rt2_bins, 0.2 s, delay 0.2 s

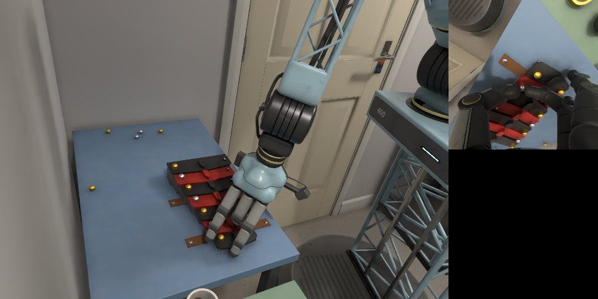R 566 139 32, 13 -10 -99, 61 79 0, 6, tips 0 -17 158, 30 94 176, 0 12 160, -30 100 175. Camera 743 665 555, -17 -83 -54, -99 13 11

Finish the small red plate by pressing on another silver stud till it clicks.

0 128 128 123 128 128 128 255 128 129 127 128 127 129 128 126 126 128 127 128
